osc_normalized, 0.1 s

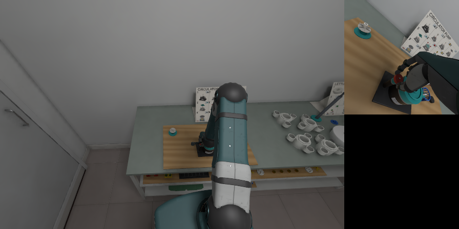R 514 -140 869, 0 0 -100, 95 -32 0, 5, tips 6 32 124, 26 60 126, 6 43 71. Camera 18 159 1739, 67 -12 -73, -18 -98 0

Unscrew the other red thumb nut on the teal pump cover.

[0.000, 0.000, 0.000, 0.000, 0.000, 0.000, 1.00, 0.000, 0.000, 0.000, 0.000, 0.000, 0.000, 0.000, 0.000, 0.000]
